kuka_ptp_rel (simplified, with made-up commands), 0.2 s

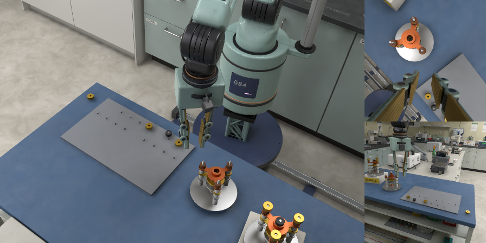R joints 3 28 100 0 52 -31, 777 -34 1017, 1 0 -100, 47 -88 0, 33. Torso joints 27. Base. Camera 1555 172 1939, -65 -21 -73, -34 94 4

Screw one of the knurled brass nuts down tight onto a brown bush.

PTP_REL {A1 1.65, A2 -0.69, A3 3.89, A4 -0.02, A5 -3.29, A6 -16.27}
